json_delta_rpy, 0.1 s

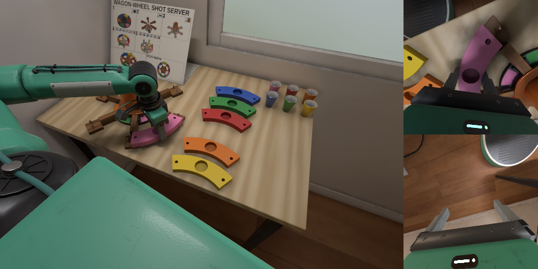R 336 -470 968, 0 0 -100, 0 100 0, 110. L 396 388 830, 1 0 -100, 37 93 0, 53. Base. Head 32 50. Camera 117 40 1318, 54 33 -77, 52 -85 0

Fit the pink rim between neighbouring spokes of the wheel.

{"left": {"grip": 0.63}}
